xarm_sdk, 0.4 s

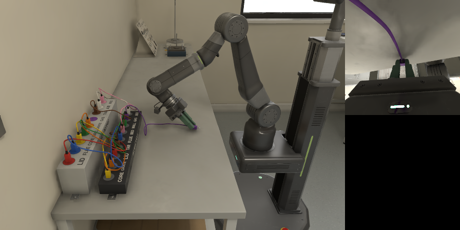R 402 113 24, -67 25 -70, -36 -93 1, 13. Base. Camera 494 1053 567, -1 -89 -46, -100 1 0
arm.set_servo_cartesian([402.0, 112.5, 24.3, 179.1, 45.8, -21.7])
arm.set_gripper_position(99)
base.move(0.0, 0.0, 0.0)

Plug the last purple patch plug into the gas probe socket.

arm.set_servo_cartesian([401.9, 113.0, 54.0, 179.0, 45.7, -21.7])
arm.set_gripper_position(0)
base.move(0.1, 0.0, 0.0)
